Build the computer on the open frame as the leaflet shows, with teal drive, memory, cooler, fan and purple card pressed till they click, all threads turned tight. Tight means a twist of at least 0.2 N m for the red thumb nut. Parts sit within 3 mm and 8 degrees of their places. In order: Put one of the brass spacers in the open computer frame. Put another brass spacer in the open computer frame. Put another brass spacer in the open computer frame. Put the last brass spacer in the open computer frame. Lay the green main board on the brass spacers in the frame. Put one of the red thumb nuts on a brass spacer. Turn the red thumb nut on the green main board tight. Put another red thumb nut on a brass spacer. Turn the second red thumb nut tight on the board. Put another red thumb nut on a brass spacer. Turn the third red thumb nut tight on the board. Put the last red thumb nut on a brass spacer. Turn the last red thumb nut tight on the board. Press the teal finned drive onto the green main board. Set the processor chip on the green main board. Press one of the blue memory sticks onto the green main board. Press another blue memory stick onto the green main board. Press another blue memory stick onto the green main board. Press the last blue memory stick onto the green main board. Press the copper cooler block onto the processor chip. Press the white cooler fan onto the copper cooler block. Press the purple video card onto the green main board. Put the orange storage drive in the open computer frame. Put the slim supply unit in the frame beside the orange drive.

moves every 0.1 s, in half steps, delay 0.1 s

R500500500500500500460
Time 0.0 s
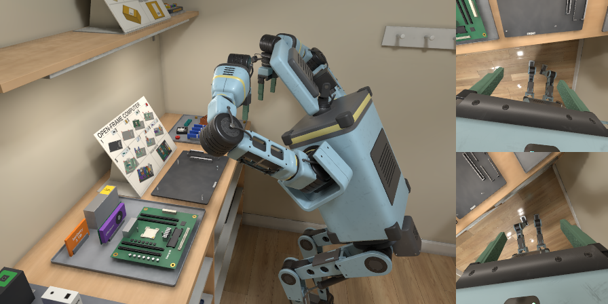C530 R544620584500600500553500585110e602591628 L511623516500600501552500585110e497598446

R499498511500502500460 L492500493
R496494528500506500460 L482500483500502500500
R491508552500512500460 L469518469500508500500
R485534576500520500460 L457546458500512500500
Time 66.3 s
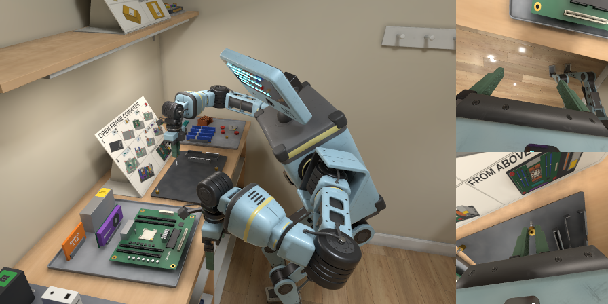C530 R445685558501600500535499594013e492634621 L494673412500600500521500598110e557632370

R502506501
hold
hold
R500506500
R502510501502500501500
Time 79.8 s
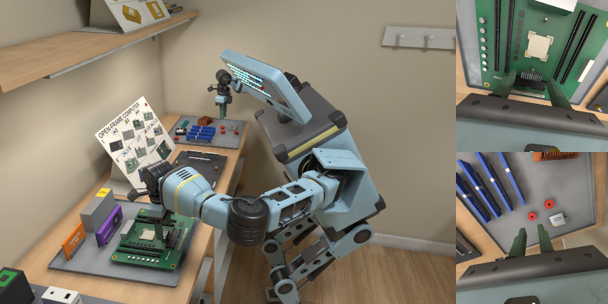C530 R496673645500600500536500593024e569639659 L451684443499600500516500599064e514631397

L500522500500498500500
L501528498
L499524497
L500518500
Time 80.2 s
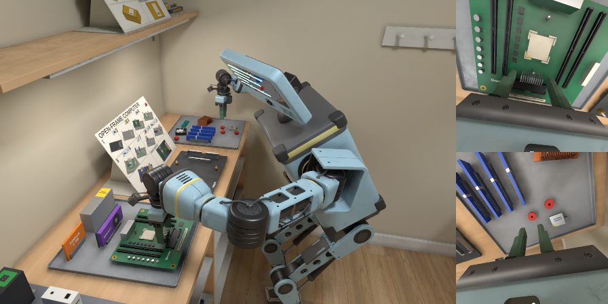C530 R496673645500600500536500593024e569639659 L451688442499600500515500599064e514633397

L499510502
hold
hold
L500500500500500500460
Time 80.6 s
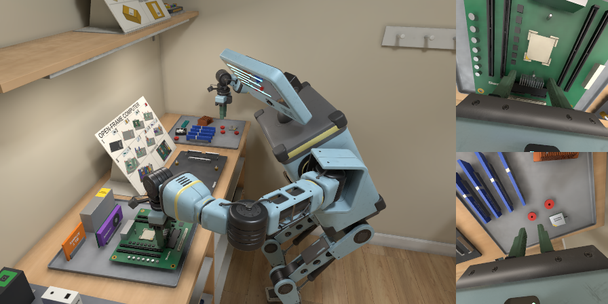C530 R496673645500600500536500593024e569639659 L451690443499600500515500599064e514635397

L500500500500500500460
L500500500500500500460
L500500500500500500460
L500500500500500500490
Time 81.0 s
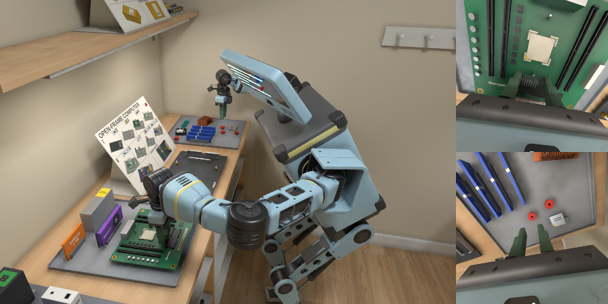C530 R496673645500600500536500593024e569639659 L451690443499600500515500599044e514635397

L500500500500500500490
L500500500500500500490
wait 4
L502478505
L504456518
L509448558
L518458595499502502500
L523474621
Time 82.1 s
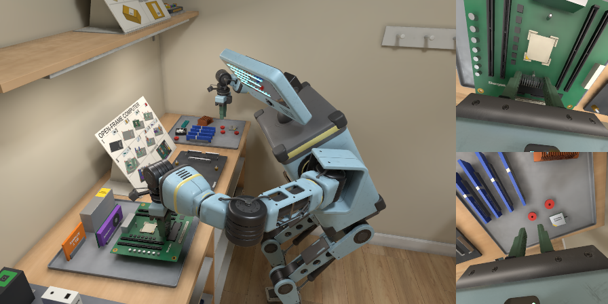C530 R496673645500600500536499593024e569639659 L452684448500600500515500599044e513632399

L524486628502504501500
L524492628e463488566
L526490629501502503500e462484575
L526490629501502503500e466488584
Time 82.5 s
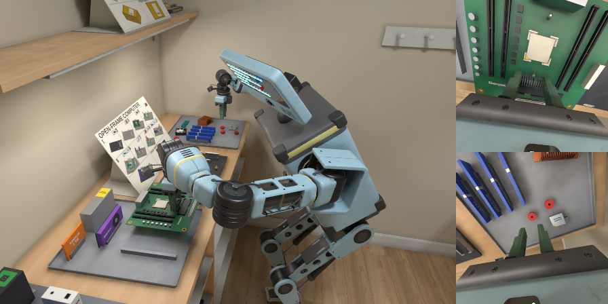C530 R496673645500600500536499593024e569639659 L458680474500600500517500599044e504629413

L526492629502504501500e467490591
L524490628
L526496625501502503500
L523500618501502503500
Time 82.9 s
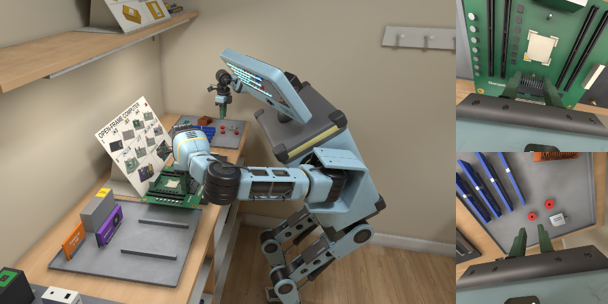C530 R496673645500600500536499593024e569639659 L464679502500600500519500598044e497627433

L521510601
L514522568502502501500
L507528532
L501518510
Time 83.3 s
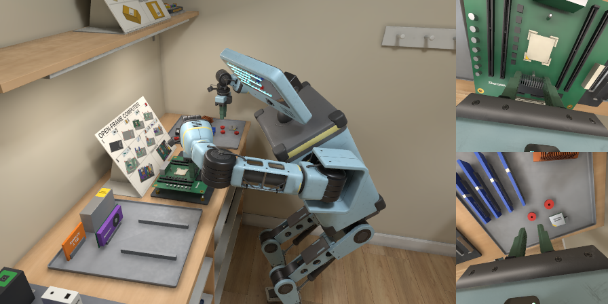C530 R496673645500600500536500593024e569639659 L469682524500600500520500598044e495628451

hold
hold
hold
L501500498501500503500
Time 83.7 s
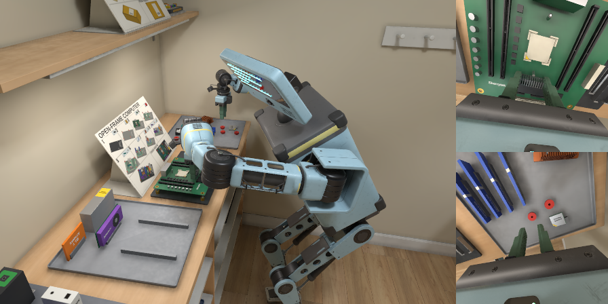C530 R496673645500600500536500593024e569639659 L469684525500600500520500598044e495630452

L501504498500500504500
L501506498
L500506500
L498506499
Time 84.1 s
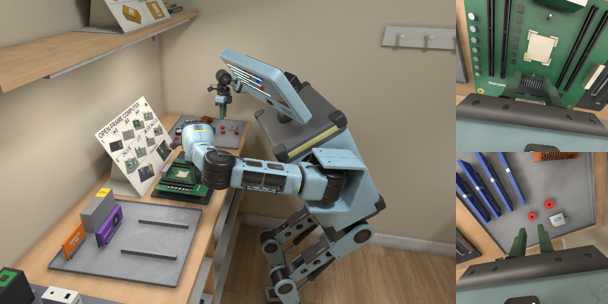C530 R496673645500600500536500593024e569639659 L469686525499600500520500598044e495630451

L498508499
L500508500
L500508500
L500506500
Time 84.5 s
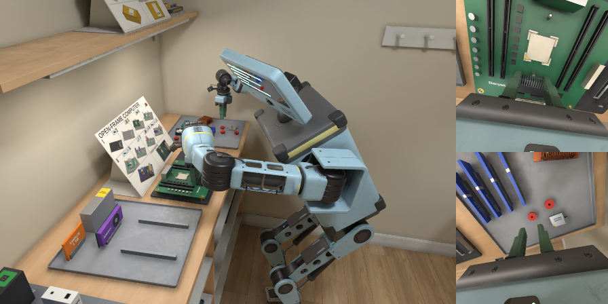C530 R496673645500600500536500593024e569639659 L469688525499600500520500598044e495632451

L500504500
hold
hold
R500500512500502500521 L499502502499500502514
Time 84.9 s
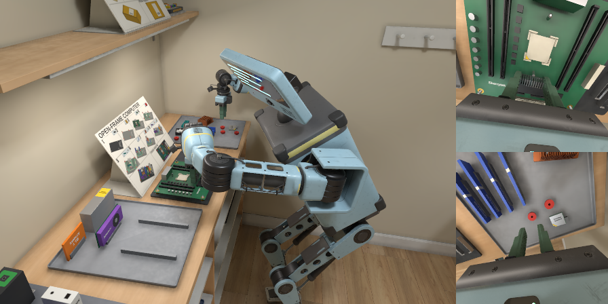C530 R496673645500600500536500593024e569639659 L469689525499600500520500598044e495632451

R499506527500506500500 L499498502
R497530542500514500500 L502480501
R497554551500520500500 L501458494500496500500
R498564552500520500500e514508499 L506446464500484500500
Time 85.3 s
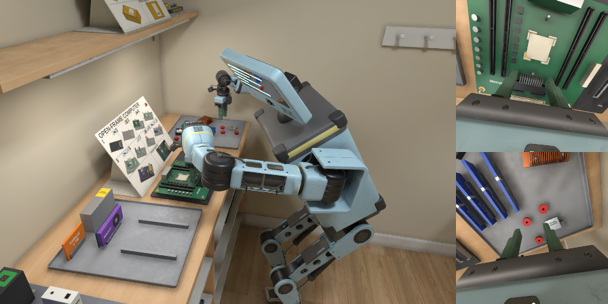C530 R495677652501600500542500591045e570639658 L469686525499600500520500598058e495631452

R497562546502516501500 L512448431500470500500
R496550528502510501500 L517462401500458500500e516472403
R499536511 L518476386500448500500e524478387
R501518503 L520486383500440500500e533486385
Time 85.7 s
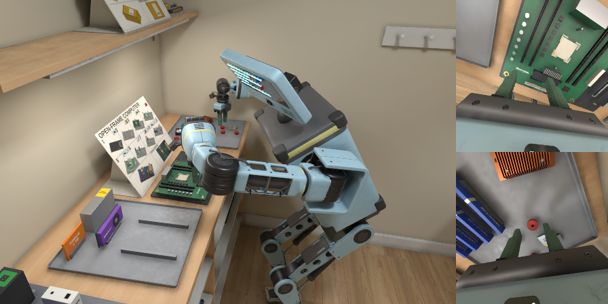C530 R495689660501600501551499586045e572640658 L472677509498600500495500600058e497625438

L520488383501434498500e540486392
L521490381501428498500
R500498500 L521486381500426500500
L520488383500424500500
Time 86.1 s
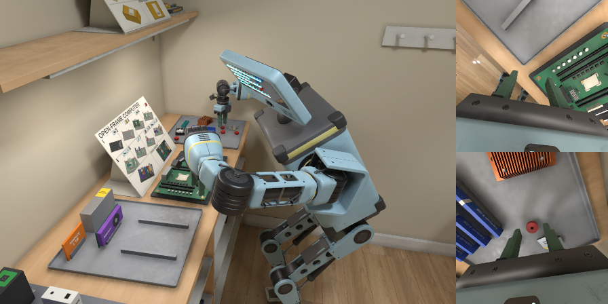C530 R495691660500600501551499586045e573640658 L476673480498600500441498581058e508622408

L520488383501422498500
L520488383499420497500e576492414
L520488383499420497500
L518488382500422500500
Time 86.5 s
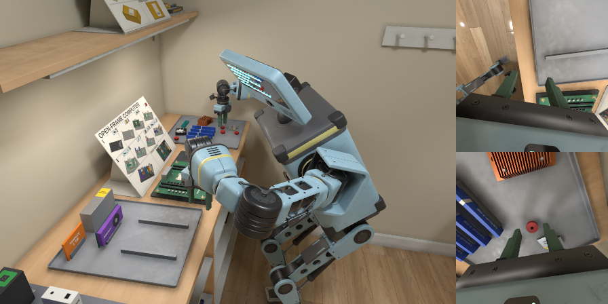C530 R495691660500600501551499586045e573640658 L480671458499600500409499541058e519622394

L519488380500424500500
L519488380500426500500
L521488381498432499500e581508454
L520488383498438499500e580510460
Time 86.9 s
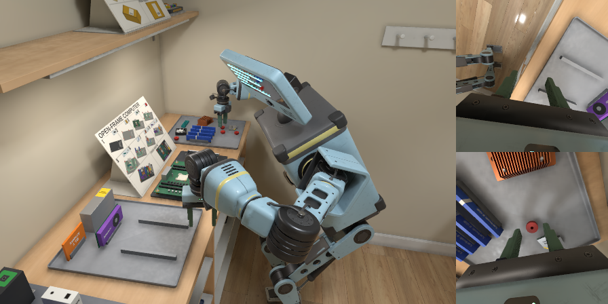C530 R495691660500600501551499586045e573640658 L484669432498600501401499486058e537624379

L519488385500442500500e576512467
L519496389500452500500
L516506399500462500500
L511520428498478499500
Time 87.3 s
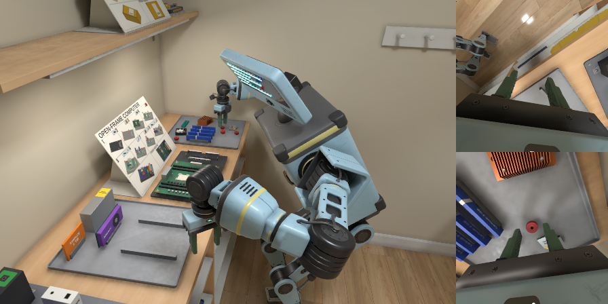C530 R495691660500600501551499586045e573640658 L488667407498600501414499449058e554627372

L506528460498490499500
L502522485
L500508496
hold
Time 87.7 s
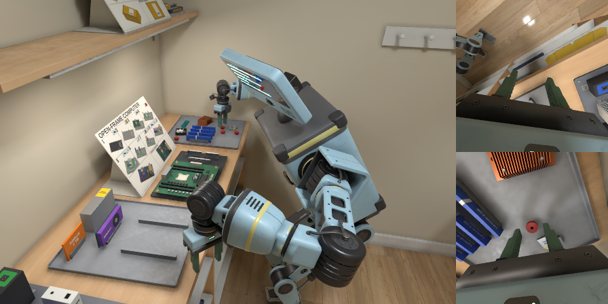C530 R495691660500600501551499586045e573640658 L489672399499600500418499442058e559630370

hold
R500512500
R499522502498500499500
R499520502
R498512499
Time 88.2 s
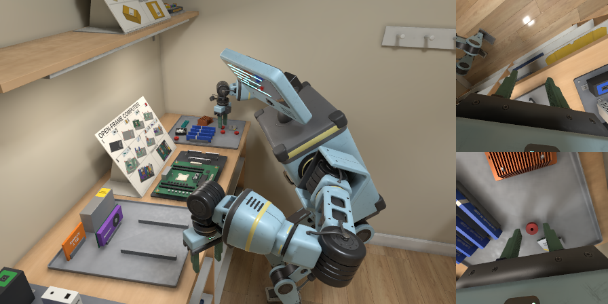C530 R495693660501600501551499586045e573640658 L489672399499600500418499442058e559630370

hold
hold
R500500500500500500460
R500500500500500500460
